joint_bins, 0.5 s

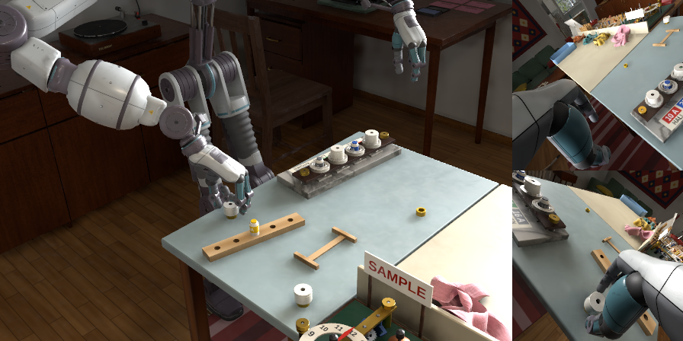R joints 28 79 -56 119 32 -32 42, 479 -373 816, 0 -1 -100, 94 34 0, 30, tips 21 23 153, 22 93 155, 9 54 93. L joints 60 75 -68 129 48 -52 42, 536 278 982, -1 -1 -100, -94 35 0, 32, tips 21 -21 153, 22 -94 154, 9 -54 92. Torso joints 550. Base. Camera 1504 -1176 1673, -65 57 -51, 68 73 -6

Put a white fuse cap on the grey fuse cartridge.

128 128 128 128 128 128 128 42 128 131 128 129 123 128 128 128 128 128 128 128 128 128 128 128 70 128 128 128 128 128 128 128 128 128 128 128 128 128
